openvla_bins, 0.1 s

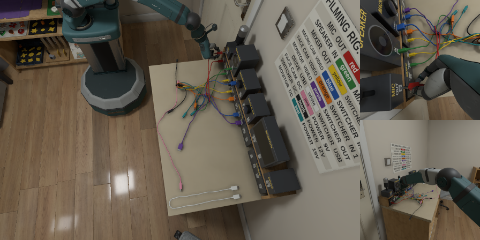R 202 -356 1102, 75 -10 65, -17 93 34, 1, tips 13 36 124, 17 58 125, 7 45 63. Base. Camera 996, 4 -38 -92

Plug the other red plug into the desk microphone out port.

131 127 128 128 128 128 0 128 130 127 128 126 127 128 128 128 128 128 128
